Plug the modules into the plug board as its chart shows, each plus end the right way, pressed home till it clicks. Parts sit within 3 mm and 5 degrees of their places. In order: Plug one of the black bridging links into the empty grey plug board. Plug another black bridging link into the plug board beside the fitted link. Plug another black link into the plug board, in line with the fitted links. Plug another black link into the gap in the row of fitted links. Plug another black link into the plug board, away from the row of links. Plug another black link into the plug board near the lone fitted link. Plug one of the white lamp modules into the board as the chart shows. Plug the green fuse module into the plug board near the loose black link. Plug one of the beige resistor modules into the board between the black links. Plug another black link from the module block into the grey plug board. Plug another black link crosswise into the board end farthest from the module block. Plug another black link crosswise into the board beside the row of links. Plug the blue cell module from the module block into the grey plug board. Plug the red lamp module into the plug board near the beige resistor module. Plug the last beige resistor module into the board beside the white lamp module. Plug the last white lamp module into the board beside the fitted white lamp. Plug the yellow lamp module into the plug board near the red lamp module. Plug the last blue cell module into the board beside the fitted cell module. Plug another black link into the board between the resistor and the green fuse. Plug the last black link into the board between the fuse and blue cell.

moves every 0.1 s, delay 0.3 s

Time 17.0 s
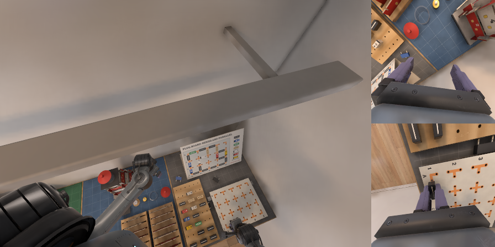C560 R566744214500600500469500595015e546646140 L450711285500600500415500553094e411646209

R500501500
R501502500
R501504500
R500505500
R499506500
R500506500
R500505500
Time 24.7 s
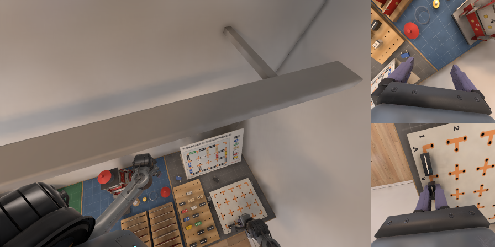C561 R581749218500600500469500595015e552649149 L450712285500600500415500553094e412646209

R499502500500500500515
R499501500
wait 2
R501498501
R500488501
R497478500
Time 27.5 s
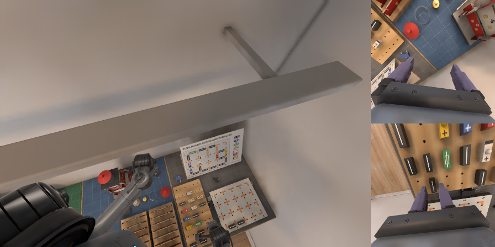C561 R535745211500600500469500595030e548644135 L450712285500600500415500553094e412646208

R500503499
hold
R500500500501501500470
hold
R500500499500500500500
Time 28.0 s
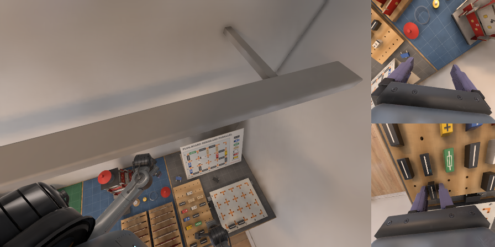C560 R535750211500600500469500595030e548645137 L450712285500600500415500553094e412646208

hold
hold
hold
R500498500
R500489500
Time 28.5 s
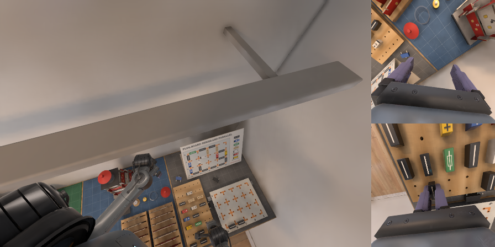C560 R535750211500600500470500595015e548645137 L450712285500600500415500553094e412646208

R502478501
R511468503
R522464505
R537475509
R549490511
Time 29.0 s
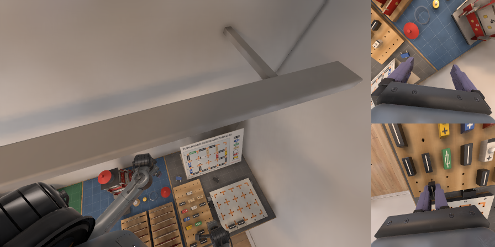C560 R537741212500600501470499595015e547643133 L450712285500600500415500553094e412646208

R554497512e490512521
R554499511
R555500512
R554500512
R554500512
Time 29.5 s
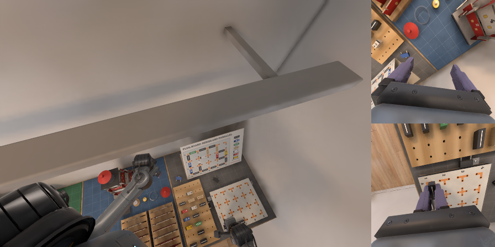C560 R559734217500600501470499595015e540645136 L450712285500600500415500553094e412646208

R554500512
R555500512
R554501512
R549508511
R541517509
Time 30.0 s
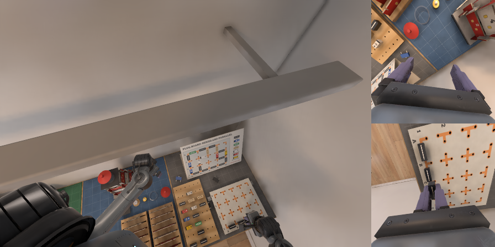C560 R592734224500600500470499595015e549651157 L450711285500600500415500553094e412646208

R524522505
R508522501
R499515499
hold
hold
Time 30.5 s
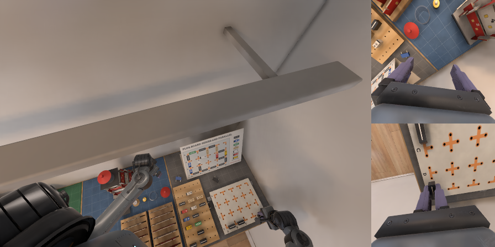C560 R610742228499600500470500595015e563649166 L450712285500600500415500553094e412646208

hold
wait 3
R499502501
R499504501
R500505500
R500505499
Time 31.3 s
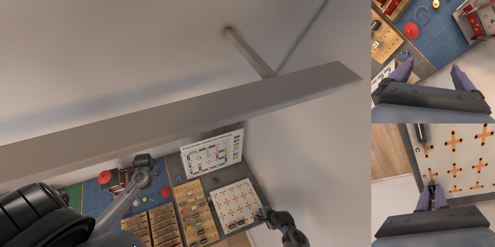C560 R609744228500600500470500595015e564648166 L450711285500600500415500553094e412646209

R500507499
R499507501
R499507500
R499508500500500500500
R499509500
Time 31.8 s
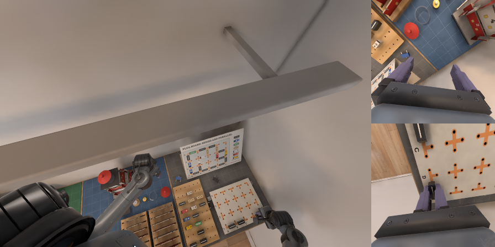C561 R609747228500600500470500595015e564648167 L450712285500600500415500553094e412646209

R499509500
R499507500
hold
hold
R499504500500500500510
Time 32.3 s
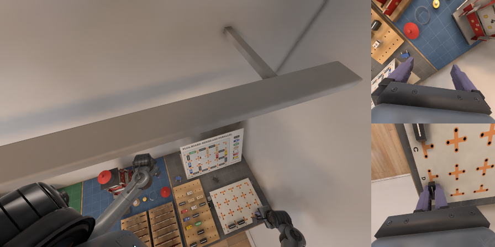C561 R609748228500600500469500595015e565648168 L450712285500600500415500553094e412646208

R499502500500500500515
R500501500
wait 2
R500498500
R499488500
R496477499e494501489
R481474494
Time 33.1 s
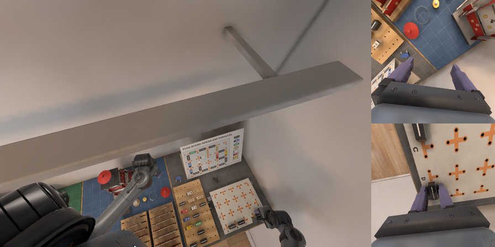C560 R609749228500600500469500595030e565648168 L450711285500600500415500553094e411646209

R464477486
R450488481
R446496480
R444500480
R443501480
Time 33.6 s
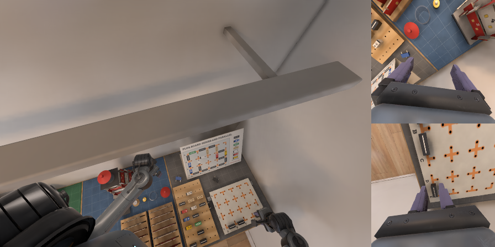C560 R598737224500600500469500595030e553650156 L450712285500600500415500553094e411646209

R444501480
R445500480e491485462
R445500480
R445501480
R444501480
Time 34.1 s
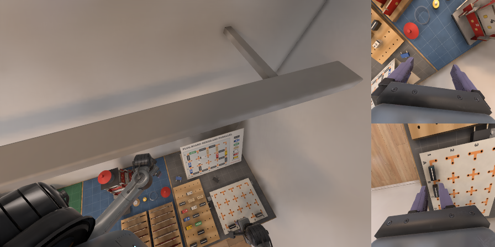C560 R568737213500600500469500595030e541645136 L450711285500600500415500553094e412646209

R445500481
R446501481
R450503482
R465508487
R481513492
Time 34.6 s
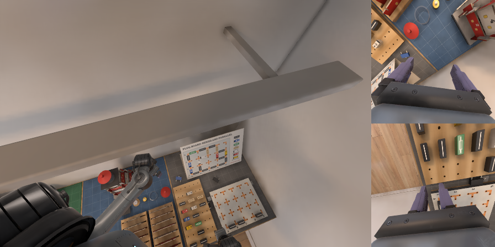C560 R538737202500600500469500595030e545637123 L450711285500600500415500553094e412646209

R492510497
hold
hold
hold
R500509500
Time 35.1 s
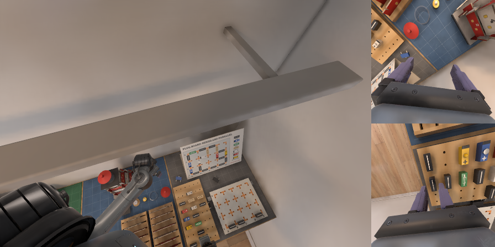C560 R524741197500600500469500595030e547637124 L450711285500600500415500553094e412646209

R500517500e500505508
R500520501
R501517501
R499510500
hold
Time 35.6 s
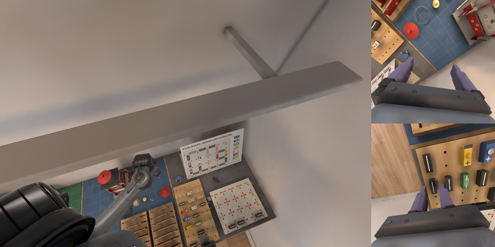C561 R524746197500600500469500595030e547639127 L450711285500600500415500553094e412646208

hold
R500500500500500500470
hold
hold
hold
hold
